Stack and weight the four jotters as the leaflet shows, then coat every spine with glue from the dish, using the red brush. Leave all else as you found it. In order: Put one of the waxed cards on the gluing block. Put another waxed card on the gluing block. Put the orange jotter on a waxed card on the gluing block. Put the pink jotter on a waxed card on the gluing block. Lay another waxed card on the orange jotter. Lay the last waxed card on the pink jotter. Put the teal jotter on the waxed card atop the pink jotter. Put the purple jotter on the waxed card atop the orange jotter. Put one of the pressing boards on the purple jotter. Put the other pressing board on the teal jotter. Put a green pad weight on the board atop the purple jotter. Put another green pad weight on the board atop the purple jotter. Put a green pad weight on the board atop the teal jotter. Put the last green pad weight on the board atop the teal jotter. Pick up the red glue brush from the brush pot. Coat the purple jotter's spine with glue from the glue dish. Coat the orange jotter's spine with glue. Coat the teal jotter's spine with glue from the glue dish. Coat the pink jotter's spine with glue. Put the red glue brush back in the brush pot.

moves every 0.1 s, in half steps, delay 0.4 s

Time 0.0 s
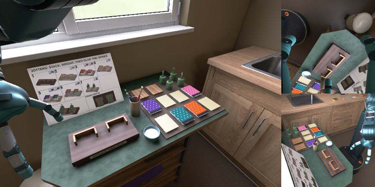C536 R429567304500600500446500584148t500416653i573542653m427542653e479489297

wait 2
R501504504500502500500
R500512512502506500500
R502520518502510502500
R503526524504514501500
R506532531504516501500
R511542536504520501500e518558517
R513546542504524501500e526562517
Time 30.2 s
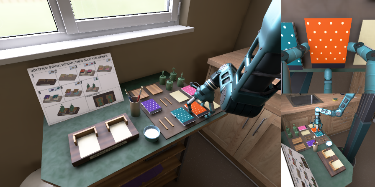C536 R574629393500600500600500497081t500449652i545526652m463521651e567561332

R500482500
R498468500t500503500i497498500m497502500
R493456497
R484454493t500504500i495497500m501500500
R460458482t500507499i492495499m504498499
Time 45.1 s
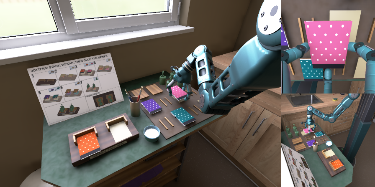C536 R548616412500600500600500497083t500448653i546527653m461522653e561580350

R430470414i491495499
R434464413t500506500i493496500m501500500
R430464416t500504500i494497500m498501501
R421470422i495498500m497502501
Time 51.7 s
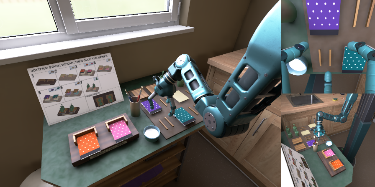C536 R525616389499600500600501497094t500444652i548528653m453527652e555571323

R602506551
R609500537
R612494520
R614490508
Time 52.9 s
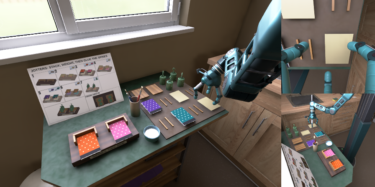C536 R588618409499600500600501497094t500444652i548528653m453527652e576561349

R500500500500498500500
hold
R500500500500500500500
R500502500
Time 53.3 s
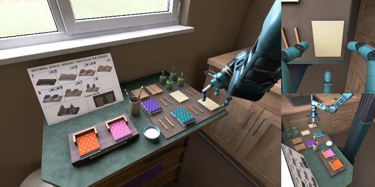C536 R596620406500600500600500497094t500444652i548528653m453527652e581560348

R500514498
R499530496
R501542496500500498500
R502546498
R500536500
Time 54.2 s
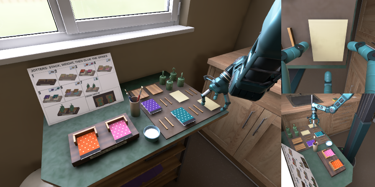C536 R596628405500600500600500498094t500444652i548528653m453527652e581559349

Rt500503500i497498500m503498500
Rt500502500i497499500
Rt500504500i495497500m505497500
R500502498t500504500i494497500m504497500
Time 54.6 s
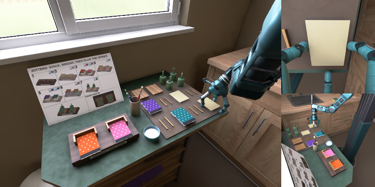C536 R596630405501600500600499498094t500444652i548528652m453527652e581559349

Rt500504500m504498500
Rt500504500i494497500m503498500
Rt500505500m503498500
hold
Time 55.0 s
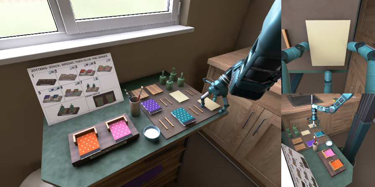C536 R596630405501600500600499498090t500446652i547527652m455526652e581559349

hold
R500490498
R500478500
R500462502t500501500i498499500m497502500
R496456501
R484462499
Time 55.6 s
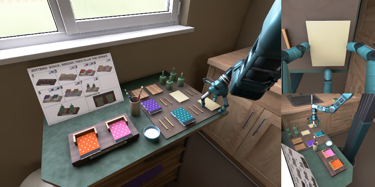C536 R596630405500600500600500498085t500448653i546527652m459524652e581559349

R469472498t500503500i496498500m501500500
R446484496t500504500i495497500m503499500
R424492497
R405498495
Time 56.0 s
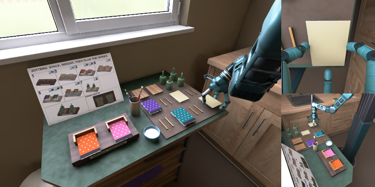C536 R596624405501600500600499498086t500447653i546527652m458524652e580560348

R394502493i495497500
R389504488
R389506486i496498500
R392504479t500503500m499501500
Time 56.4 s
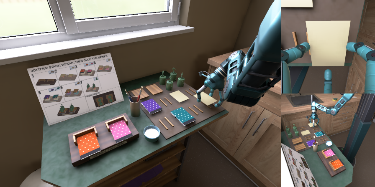C536 R586620405501600500600499498085t500448653i546526652m459523652e575563345

R396500472
R406492458i497498500
R414486446i496498500
R418480437i495497500m501499500
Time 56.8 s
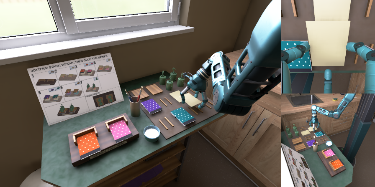C536 R564620402501600500600499498084t500448653i546526653m460523652e565567338

R417476433t500504500
R415476431498500502500
R411480434
R410482438
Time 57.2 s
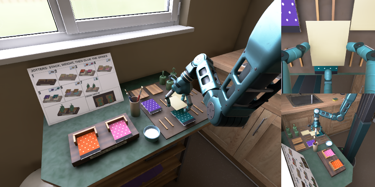C536 R544619394501600500600499498085t500448653i546526653m459524652e558570328

R407484441
R403486444t500503500i496498500m499500500
R403490446
R402490448m499501500
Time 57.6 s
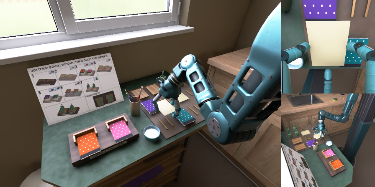C536 R526614380501600500600499498084t500448653i546526653m460523652e556572317

R400490451
R400490451t500504499i495497499m501500499
R400492451
R400494451m501499500
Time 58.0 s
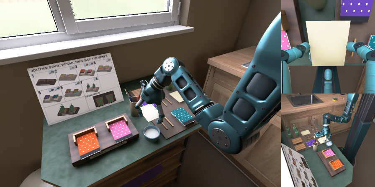C536 R506612368501600500600499498084t500448653i546526653m460523652e555573313

R401494453t500503500m500500501
R399494453i496498500m499501501
R399496453t500502500i497498500m498501500
R401500453
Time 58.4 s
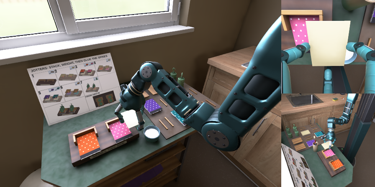C536 R486610358501600500600499497084t500448653i545526652m460523652e550572316

R405502456
R417504462t500504500i496498500m501500500
R433508469i495497500m502499500
R455510478
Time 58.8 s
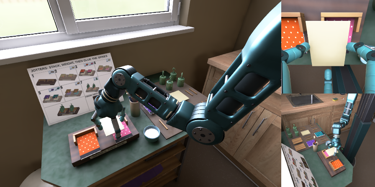C536 R465609348501600500600499497085t500447653i546526652m459523653e538570319

R475512489
R491508496
Rt500503500i496498500m499501500
Ri497498500
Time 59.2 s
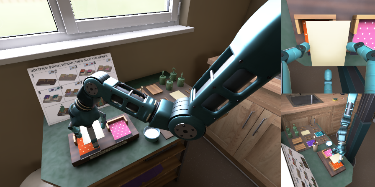C536 R447610339501600500600499498085t500448653i546526652m459524652e526566319

R500500500500500502500t500502500m498501500
Rt500503500
Rt500504500i495497500m501500500
R500502500
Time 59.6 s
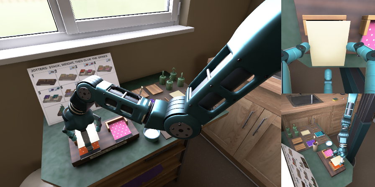C536 R444611338501600499600499498084t500447653i545526652m460523652e524565319

R497514495m502499500
R494528489
R492542491
R495546497i496497500
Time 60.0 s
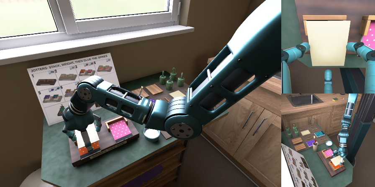C536 R444612338500600500600500498085t500448653i546526653m459524652e524565319

R498542500t500503500i496498500m499501500
R500532500t500502500i497498500
R500518500t500501500i499499500m499500500
Rt500499500i501500500
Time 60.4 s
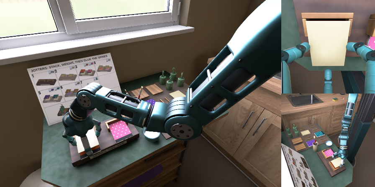C536 R443618336500600500600500497084t500448653i546526653m460523652e524565318

Ri501501500m499500500
Rt500498500i502501500m498501500
Rt500497500i502501500m497502500
Rt500497500i502501500
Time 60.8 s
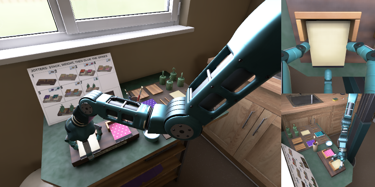C536 R442624336500600500600500498085t500447653i546527653m460523652e524565318

Rt500499500m497502500
Ri499500500m495503500
hold
hold
R500482500
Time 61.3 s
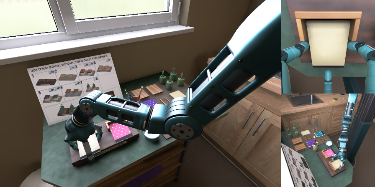C536 R442624336500600500600500498091t500444653i548528653m457525652e524565318

R502464500
R511458504
R525462511
R549468529
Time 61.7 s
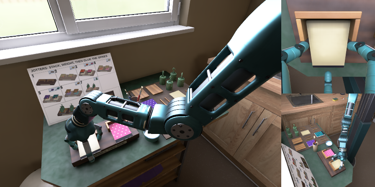C536 R442623336500600500600500498094t500444653i548528653m453527652e524565318

R573474547
R589482560500498498500
R594486563
R595490565
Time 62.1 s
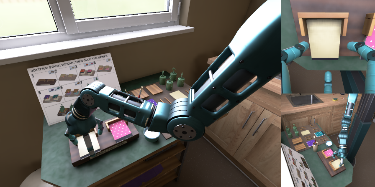C536 R446615338499600500600501498094t500444653i548528653m453527652e526566318

R595492565
R595494565
R597496564
R597496564
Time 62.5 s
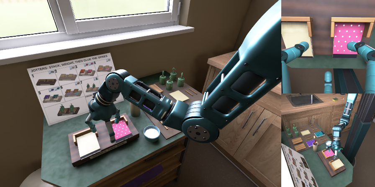C536 R464611350499600500600501498094t500444653i548528653m453527652e537569319

R597496564
R597496564
R596498562
R590500563
